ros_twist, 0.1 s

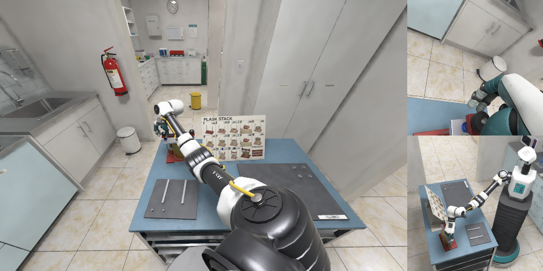R 637 -410 1062, 0 0 -100, 97 23 0, 37, tips 15 21 125, 24 72 125, 6 74 125, -10 40 66, -22 40 59. Base. Head -51 38. Camera 47 -70 1558, 50 -61 -62, -77 -63 0

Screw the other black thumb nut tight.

twist: {linear: {x: 0.028, y: -0.028, z: -0.003}, angular: {x: 0.00, y: 0.00, z: 0.00}}
gripper: {position: 0.035}
thumb: {thumb_x: 0.000, thumb_y: 0.000, thumb_z: 0.000}
index: {index_x: 0.000, index_y: 0.000, index_z: 0.000}
middle: {middle_x: 0.000, middle_y: 0.000, middle_z: 0.000}
ring: {ring_x: 0.000, ring_y: 0.000, ring_z: 0.000}
little: {little_x: 0.000, little_y: 0.000, little_z: 0.000}
cmd_vel: {linear: {x: 0.000, y: 0.000}, angular: {z: 0.00}}
head: {pan: 0.00, tilt: 0.00}
